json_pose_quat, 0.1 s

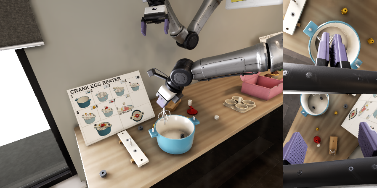R 525 -48 494, 28 42 -87, 83 -56 0, 94. L 575 143 231, 29 -47 -83, -85 -53 0, 7. Base. Camera 765 680 555, -17 -88 -44, -96 24 -11
{"right": {"position": [0.525, -0.048, 0.494], "rotation": [0.121, -0.852, -0.455, -0.229], "gripper": 0.094}, "left": {"position": [0.575, 0.143, 0.231], "rotation": [0.140, 0.838, -0.463, 0.251], "gripper": 0.007}, "base": [0.000, 0.000, 0.000]}

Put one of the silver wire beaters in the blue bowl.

{"left": {"position": [0.573, 0.144, 0.194], "rotation": [0.139, 0.839, -0.463, 0.251], "gripper": 0.000}}
